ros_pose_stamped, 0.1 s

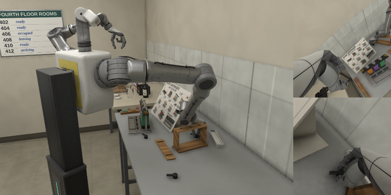R 657 -231 869, 0 0 -100, 99 -16 0, 16, tips 16 33 134, 25 64 135, 7 65 135, -11 44 67. L 532 418 1406, 0 0 -100, -82 57 0, 33, tips 14 -26 134, 25 -75 136, 7 -75 135, -11 -44 71. Base. Camera -466 -1059 1550, 62 73 -30, 75 -66 -3
right_pose: {position: {x: 0.6568, y: -0.2310, z: 0.8687}, orientation: {x: 0.761, y: 0.648, z: -0.001, w: 0.001}}
right_gripper: {position: 0.0157}
right_thumb: {thumb_x: 0.0156, thumb_y: 0.0326, thumb_z: 0.1340}
right_index: {index_x: 0.0253, index_y: 0.0643, index_z: 0.1351}
right_middle: {middle_x: 0.0070, middle_y: 0.0647, middle_z: 0.1352}
right_ring: {ring_x: -0.0106, ring_y: 0.0437, ring_z: 0.0670}
left_pose: {position: {x: 0.5316, y: 0.4177, z: 1.4057}, orientation: {x: 0.462, y: -0.887, z: 0.001, w: 0.002}}
left_gripper: {position: 0.0333}
left_thumb: {thumb_x: 0.0145, thumb_y: -0.0258, thumb_z: 0.1341}
left_index: {index_x: 0.0253, index_y: -0.0753, index_z: 0.1357}
left_middle: {middle_x: 0.0068, middle_y: -0.0753, middle_z: 0.1352}
left_ring: {ring_x: -0.0106, ring_y: -0.0435, ring_z: 0.0709}
base: {forward: 0.0000, left: 0.0000, turn_left: 0.000}

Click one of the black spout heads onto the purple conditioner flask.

right_pose: {position: {x: 0.6564, y: -0.2299, z: 0.8749}, orientation: {x: 0.761, y: 0.648, z: -0.001, w: 0.001}}
right_gripper: {position: 0.0008}
right_thumb: {thumb_x: 0.0170, thumb_y: 0.0511, thumb_z: 0.1284}
right_index: {index_x: 0.0235, index_y: 0.0553, index_z: 0.1319}
right_middle: {middle_x: 0.0065, middle_y: 0.0555, middle_z: 0.1313}
right_ring: {ring_x: -0.0106, ring_y: 0.0436, ring_z: 0.0640}
left_pose: {position: {x: 0.5318, y: 0.4178, z: 1.4056}, orientation: {x: 0.462, y: -0.887, z: 0.001, w: 0.002}}
left_thumb: {thumb_x: 0.0147, thumb_y: -0.0252, thumb_z: 0.1339}
left_index: {index_x: 0.0254, index_y: -0.0756, index_z: 0.1354}
left_middle: {middle_x: 0.0068, middle_y: -0.0761, middle_z: 0.1351}
left_ring: {ring_x: -0.0106, ring_y: -0.0434, ring_z: 0.0708}
